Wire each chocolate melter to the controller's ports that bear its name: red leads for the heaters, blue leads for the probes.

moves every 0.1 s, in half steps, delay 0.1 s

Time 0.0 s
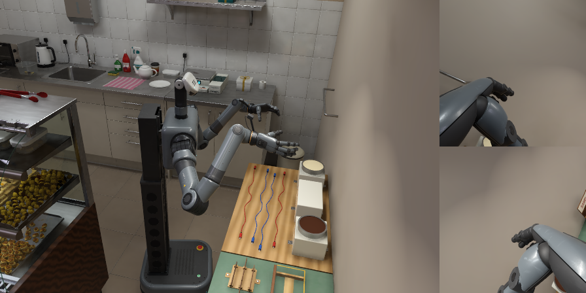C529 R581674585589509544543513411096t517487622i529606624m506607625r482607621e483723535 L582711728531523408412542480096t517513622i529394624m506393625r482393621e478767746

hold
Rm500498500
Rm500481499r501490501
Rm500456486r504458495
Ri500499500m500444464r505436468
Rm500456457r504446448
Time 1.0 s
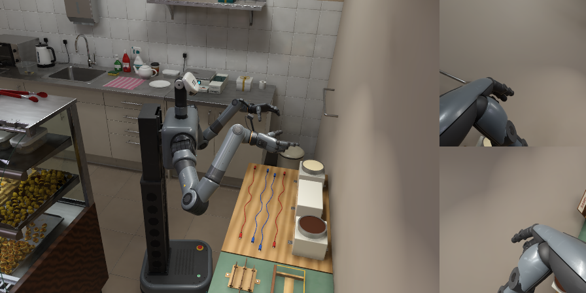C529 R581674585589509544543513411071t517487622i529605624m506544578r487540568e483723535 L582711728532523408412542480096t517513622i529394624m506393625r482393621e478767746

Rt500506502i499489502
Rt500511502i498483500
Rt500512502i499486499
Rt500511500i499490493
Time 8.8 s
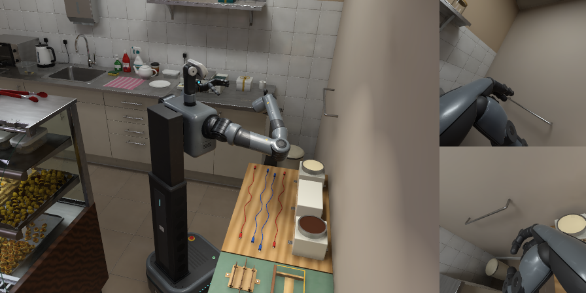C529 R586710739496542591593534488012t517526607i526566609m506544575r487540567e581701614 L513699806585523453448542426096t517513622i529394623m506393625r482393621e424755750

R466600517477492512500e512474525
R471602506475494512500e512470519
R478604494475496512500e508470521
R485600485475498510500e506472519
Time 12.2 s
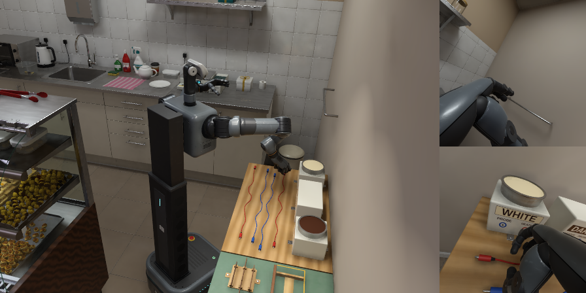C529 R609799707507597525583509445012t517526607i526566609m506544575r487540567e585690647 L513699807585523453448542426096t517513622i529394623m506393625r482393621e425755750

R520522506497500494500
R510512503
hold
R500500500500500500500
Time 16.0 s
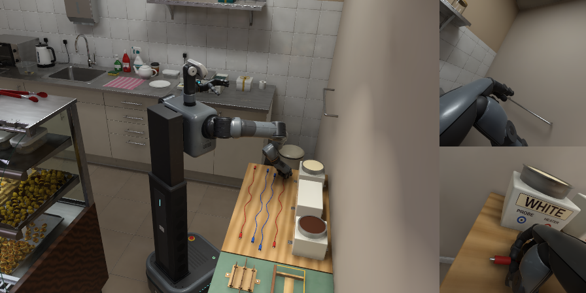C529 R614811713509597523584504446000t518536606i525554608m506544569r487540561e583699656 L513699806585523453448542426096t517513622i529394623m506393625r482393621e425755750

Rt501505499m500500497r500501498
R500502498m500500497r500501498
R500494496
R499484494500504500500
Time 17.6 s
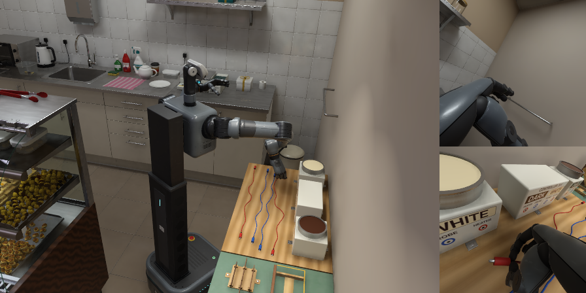C529 R604797692517594530523526406000t517536607i524553609m506545564r487542557e586690636 L513699806585523453448542426096t517513622i529394623m506393625r482393621e425755750

R476498452511546509500i500497498m500500502r500499502
R474500450511546509500
R476500450511546509500m500500502
R476502448511546509500r500500501
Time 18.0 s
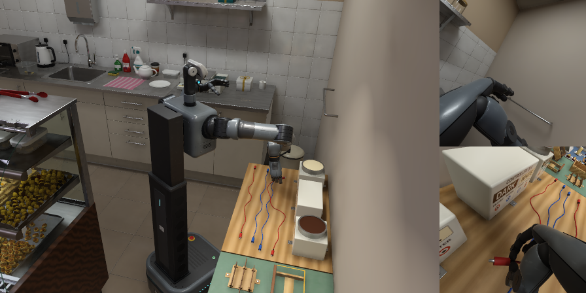C529 R598796679522593531483535408000t517536608i524553609m506545566r487542559e584688622 L513699806585523453448542426096t517513622i529394623m506393625r482393621e425755750

R474504448511544509500
R476504450511542509500
R480504456509538507500
R481504464507532507500
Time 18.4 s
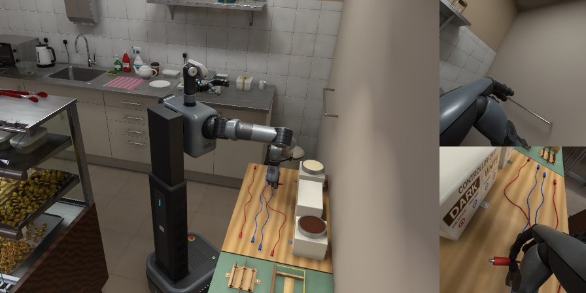C529 R593797669526592530455539420000t517536608i524553609m506545567r487542559e581686613 L513699806585523453448542426096t517513622i529394623m506393625r482393621e425755750

R486504473506522505500
R492504481504514504500
R497502492502508502500
hold
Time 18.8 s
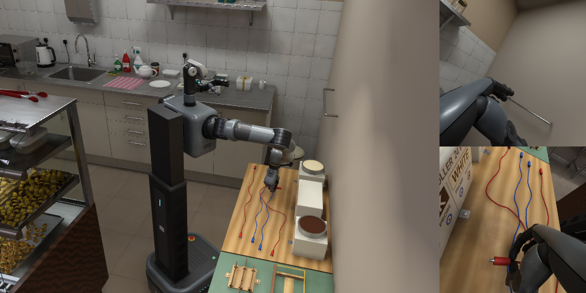C529 R590798663528591529439541432000t517536608i524553609m506545567r487542559e578685607 L513699806585523453448542426096t517513622i529394623m506393625r482393621e425755750

hold
R514504495500498502500
R529508488
R537512485500496502500
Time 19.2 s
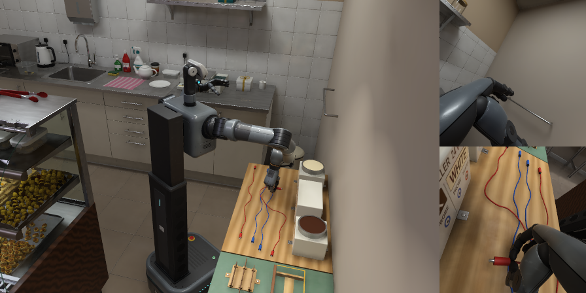C529 R592798662528592529439540432000t517536608i524553609m506545567r487542559e579685607 L513699806585523453448542426096t517513622i529394623m506393625r482393621e425755750

R544512484
R544510484500498502500
R537508487e503500508
R529504492500498500500
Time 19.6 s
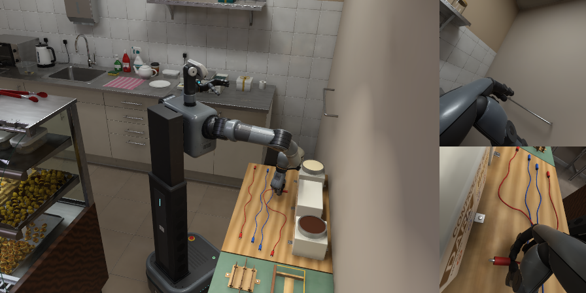C529 R601801659525592530439539431000t517536608i524553609m506545567r487542559e579687608 L513699806585523453448542426096t517513622i529394623m506393625r482393621e425755750

R522500496
R510500497
hold
hold
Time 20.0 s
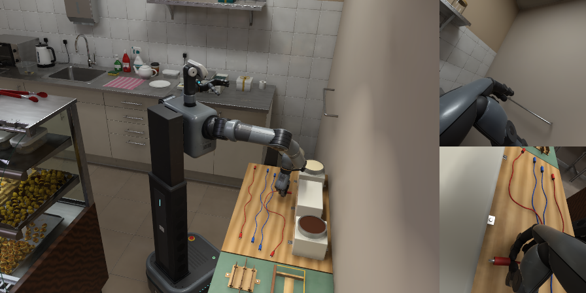C529 R605801658525592530440539430000t517536608i524553609m506545567r487542559e579687609 L513699806585523453448542426096t517513622i529394623m506393625r482393621e425756750

R500500500
R502500500
R510500497502502502500
R519500494504502504500
R517500493
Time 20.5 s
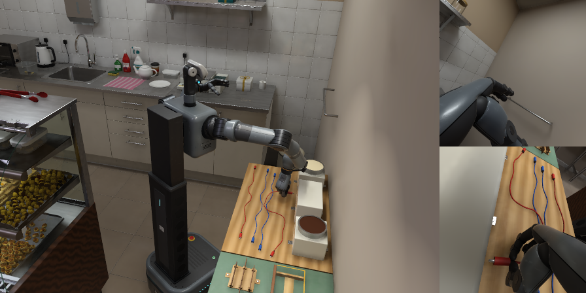C529 R607801658525592530439539431000t517536608i524553609m506545567r487542559e579687609 L513699806585523453448542426096t517513622i529394623m506393625r482393621e425756750

R512498497
R510498499
R510500499
R510500497
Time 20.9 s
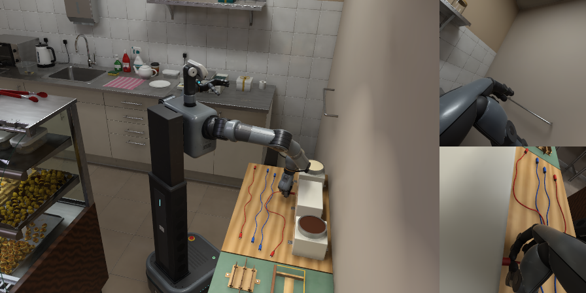C529 R610801657524592531438539432000t517536608i524553609m506545567r487542559e579688609 L513699806585523453448542426096t517513622i529394623m506393625r482393621e425756750

R510500497500502500500
R512500497
R514500497500502500500t501504499i499495498
R512500497t502504498m500500499r500500499
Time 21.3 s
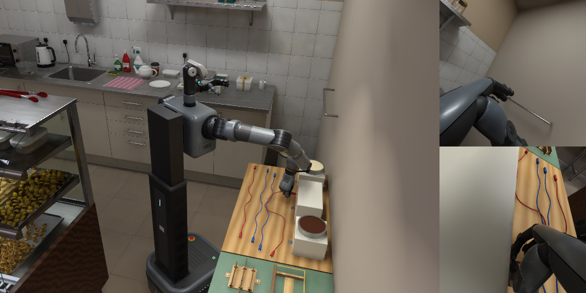C529 R611801657524592531438539432000t516537607i525554609m506545567r487542559e580688609 L513699806585523453448542426096t517513622i529394623m506393625r482393621e425756750

Rt502505498i500494497m500500498r500500498
R508500497499500494500t502505498i499493496r500501498
R508500499497500490500t502506498m500500498r500501498
R508500499
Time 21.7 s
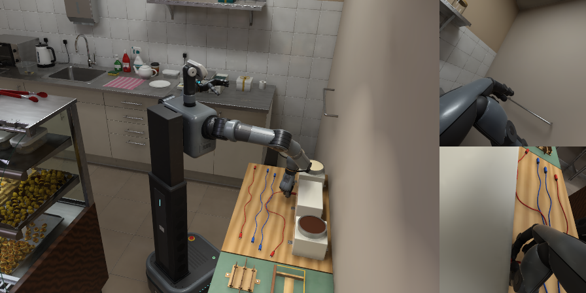C529 R612801657526592530439540432000t516538607i525554610m506545565r487542558e580688609 L513699806585523453448542426096t517513622i529394623m506393625r482393621e425756750

hold
Rm500500499
hold
R508500499500500496500
R512500499499500490500
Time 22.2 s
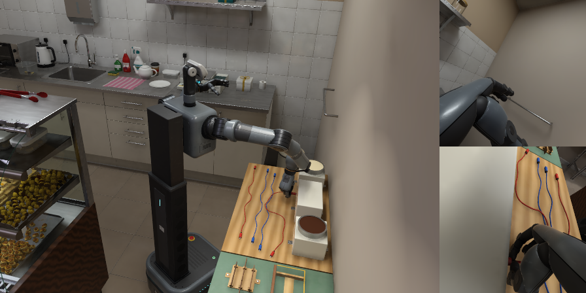C529 R612801656528591529439540432000t516538607i525554610m506545564r486543557e580688609 L513699806585523453448542426096t517513622i529394623m506393625r482393621e425756750

R516498497497500484500
R518498498496500480500
R520500498496502480500
R520502498496500482500
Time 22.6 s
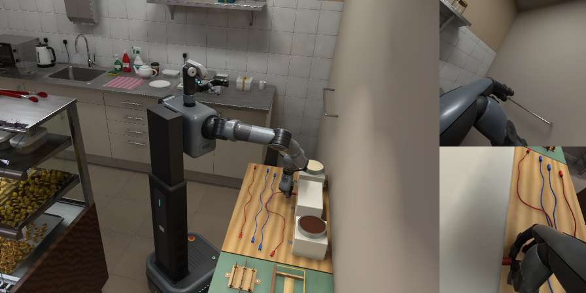C529 R613801656537589527443545431000t515539607i525555610m506545563r486543557e580687609 L513699806585523453448542426096t517513622i529394623m506393625r482393621e425756750

R520500496495500484500
R520500496499500488500
R520500496501500494500
hold
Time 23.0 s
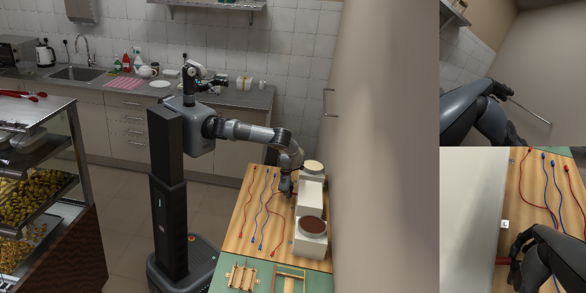C529 R613801656546585525448549430000t515539607i525555610m506545563r486543557e580686610 L512699807585522453448542426096t517513622i529394623m506393625r482393621e425756750

hold
R514500497
R506500499500498498500
R500500500
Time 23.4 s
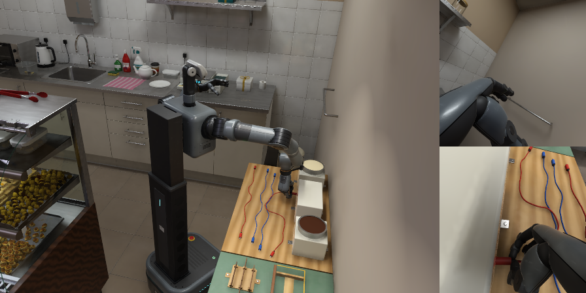C529 R613801656547585525449550430000t516539607i525555610m506545563r486543557e580686610 L513699807585523453448542426096t517513622i529394623m506393625r482393621e425756750

R494500501500498498500
hold
hold
hold
Rt501504498i499493495m500500501
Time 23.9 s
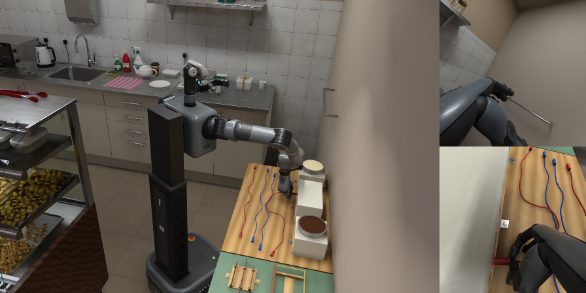C529 R613801656548584526450550430000t517538607i525555610m506545563r486543557e580686610 L514699806585523453448542426096t517513622i529394623m506393625r482393621e425756751

R500500500t501497500i500501497m500499505r500498504
Rt501491501i501509499m500499509r500498507
R500498500t500488502i501512499m500501508r500499507
R500494500t500489501i501511500m500501506r500500506
R496488500t500495500m500500504r500499504
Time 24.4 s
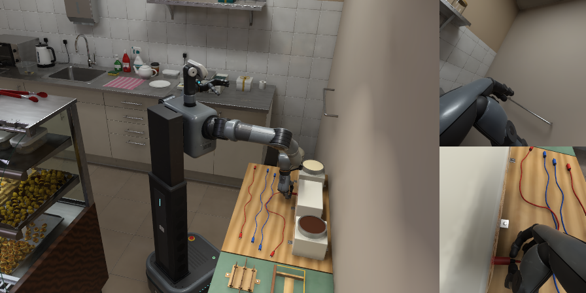C529 R613801656547584526450550429009t517529608i525564609m506544572r487541563e580686609 L513699806585523453448542426096t517513622i529394623m506393625r482393621e425756750

R488476503498498500500i500502500
R479466508498496500500
R474460518494484499500
R473462530490472499500
